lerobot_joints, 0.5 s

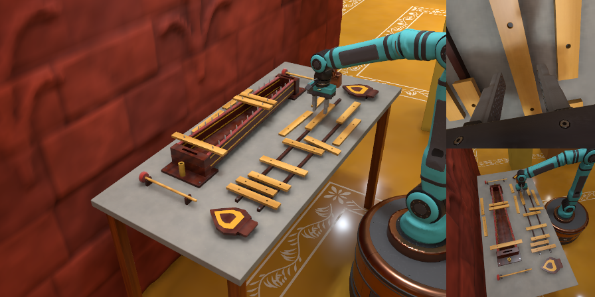R joints 44 -2 117 0 65 76, 455 -374 818, 0 0 -100, 87 -50 0, 40. Base. Camera 643 1367 1800, 11 -82 -56, -99 -10 -5
{"j1.pos": 43.6, "j2.pos": -1.9, "j3.pos": 117.1, "j4.pos": 0.2, "j5.pos": 64.7, "j6.pos": 76.3, "grip.pos": 36, "forward.pos": 0.0, "left.pos": 0.0, "turn_left.pos": 0.0}

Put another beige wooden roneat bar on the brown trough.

{"j1.pos": 44.9, "j2.pos": -0.6, "j3.pos": 119.2, "j4.pos": 0.2, "j5.pos": 61.3, "j6.pos": 75.2, "grip.pos": 36, "forward.pos": 0.2, "left.pos": 0.1, "turn_left.pos": 0.0}
